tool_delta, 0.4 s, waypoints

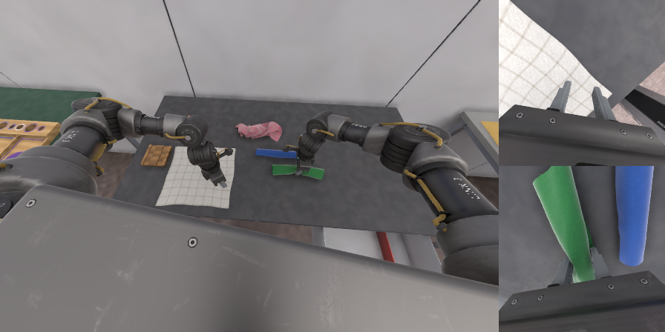R 231 697 384, 0 100 0, 10 0 100, 32. L -117 652 302, 17 99 -2, 44 -9 -89, 40. Base. Head 12 60. Camera 1523, 0 87 50, 100 0 0

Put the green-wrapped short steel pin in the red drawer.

R490490470500500500490 L500500500 B500500500
